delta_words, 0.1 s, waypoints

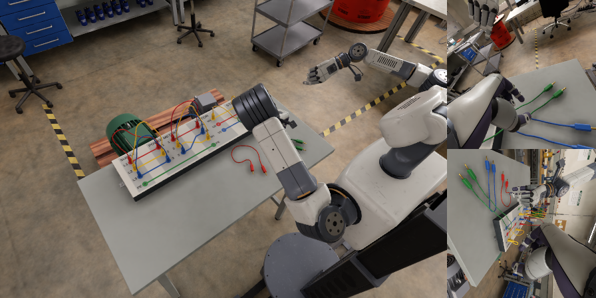R 404 817 989, -57 69 44, -62 -1 -79, 13, tips 15 27 124, 15 67 125, 7 44 74, -10 40 66, -21 39 59. L 278 918 773, 19 98 -1, -54 9 -83, 13, tips 15 -27 124, 15 -67 126, 6 -43 74, -10 -40 66, -22 -39 59. Base. Camera 1043, 2 81 59, 100 -2 0

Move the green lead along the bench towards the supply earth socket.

R left 2 cw 1 open 1t500500500i500500500m500499499r500500500l500500499 L right 22 down 21 near 2 tipnear 6 ccw 3 tipright 8 open 1t499500500i500500500m500500500r500500499l500500500 B500500500
